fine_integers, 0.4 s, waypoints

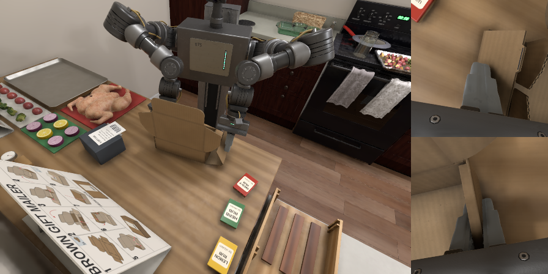R 582 -93 28, 51 -5 -86, -9 -100 0, 9. L 590 189 62, 40 -3 -92, -8 -100 0, 0. Base. Camera 1123 196 642, -69 -13 -71, -24 97 6
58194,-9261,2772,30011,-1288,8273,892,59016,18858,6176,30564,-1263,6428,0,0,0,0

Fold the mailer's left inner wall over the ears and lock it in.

58204,-9209,2769,30019,-1314,8310,0,58816,15286,9970,30362,-1343,7220,4000,0,0,1
